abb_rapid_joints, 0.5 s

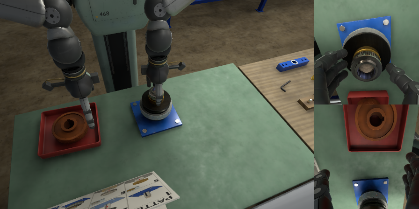R joints 126 42 -118 131 -71 18 -3, 407 -193 179, 0 -1 -100, -100 2 0, 126, tips 0 -80 143, 23 78 144, 0 78 144, -23 78 145. L joints 123 17 -117 123 -60 18 1, 404 55 153, 0 1 -100, 98 -21 0, 73, tips 0 46 145, 23 -44 147, 0 -44 147, -23 -44 147. Torso joints 680. Base. Camera 855 -131 716, -56 24 -80, 35 94 4
T_ROB_R: MoveAbsJ [126.3,41.9,-118.5,131.3,-71.0,17.8,-3.4], vmax, fine, tool0;
T_ROB_R: g_MoveTo 126.1;
T_ROB_R: Set_thumb [0.0,-80.0,142.9];
T_ROB_R: Set_index [23.0,78.1,144.2];
T_ROB_R: Set_middle [0.0,78.0,144.3];
T_ROB_R: Set_ring [-23.0,77.7,144.8];
T_ROB_L: MoveAbsJ [123.1,16.9,-117.1,123.4,-59.6,17.7,1.4], vmax, fine, tool0;
T_ROB_L: g_MoveTo 72.8;
T_ROB_L: Set_thumb [0.0,46.2,144.8];
T_ROB_L: Set_index [23.0,-43.7,146.9];
T_ROB_L: Set_middle [0.0,-44.3,146.9];
T_ROB_L: Set_ring [-23.0,-43.6,146.6];
Set_torso [680.2];
Set_base [0.0,0.0,0.0];

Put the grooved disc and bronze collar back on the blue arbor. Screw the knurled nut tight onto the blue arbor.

T_ROB_R: MoveAbsJ [126.3,41.9,-118.5,131.3,-71.0,17.9,-3.4], vmax, fine, tool0;
T_ROB_R: Set_thumb [0.0,-79.8,143.0];
T_ROB_R: Set_index [23.0,77.6,144.7];
T_ROB_R: Set_middle [0.0,78.3,144.7];
T_ROB_R: Set_ring [-23.0,77.6,145.0];
T_ROB_L: MoveAbsJ [118.8,18.6,-112.3,122.5,-65.5,17.0,62.7], vmax, fine, tool0;
T_ROB_L: g_MoveTo 71.9;
T_ROB_L: Set_thumb [0.0,45.7,144.8];
T_ROB_L: Set_index [23.0,-44.4,146.9];
T_ROB_L: Set_ring [-23.0,-43.9,146.6];
Set_base [0.1,0.1,0.0];
